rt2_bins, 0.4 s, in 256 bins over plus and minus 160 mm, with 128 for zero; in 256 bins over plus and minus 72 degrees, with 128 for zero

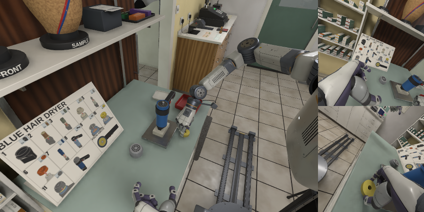R 482 -144 17, 0 0 -100, 17 99 0, 27, tips 15 17 124, 15 75 125, 6 44 69, -10 40 61, -21 40 55. L 449 277 233, 30 -81 -50, -94 -35 0, 52, tips 15 -1 124, 15 -92 125, 6 -43 75, -10 -40 66, -22 -39 59. Base. Camera 364 458 688, 32 -70 -64, -90 -44 3

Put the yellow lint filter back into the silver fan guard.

0 128 128 139 128 128 128 222 128 128 128 128 128 128 128 128 125 128 128 126 127 128 126 128 128 128 128 128 128 116 128 128 128 128 128 128 128 128 128 128 128 128 128 128 128 128 128 128
